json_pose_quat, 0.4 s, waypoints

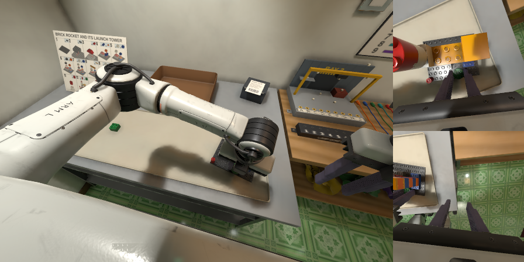R 337 -289 143, 0 0 -100, -23 -97 0, 48. L 373 -69 32, 20 -5 -98, -23 -97 0, 30. Base. Head 14 52. Camera 142 19 500, 60 15 -78, 25 -97 0
{"right": {"position": [0.337, -0.289, 0.143], "rotation": [0.001, -0.993, 0.117, 0.000], "gripper": 0.048}, "left": {"position": [0.373, -0.069, 0.032], "rotation": [0.012, 0.988, -0.118, 0.103], "gripper": 0.030}, "base": [0.000, 0.000, 0.000], "head": [0.250, 0.900]}

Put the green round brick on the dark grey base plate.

{"right": {"position": [0.338, -0.289, 0.144], "rotation": [0.003, -0.993, 0.117, 0.002]}, "left": {"rotation": [0.013, 0.988, -0.119, 0.097], "gripper": 0.044}, "head": [0.244, 0.900]}
